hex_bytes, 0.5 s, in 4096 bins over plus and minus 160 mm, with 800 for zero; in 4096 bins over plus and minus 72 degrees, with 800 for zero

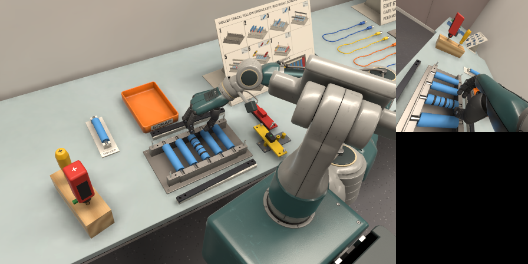R 47 770 689, -13 99 -3, -97 -14 -19, 28, tips 15 25 125, 24 68 126, 6 68 125, -10 40 66, -22 39 59. Base. Camera 865, 4 75 66, 100 -6 0

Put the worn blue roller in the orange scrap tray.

8F57D5A417DC82A681B4E800800800800800800800800800800800800800800800800800800
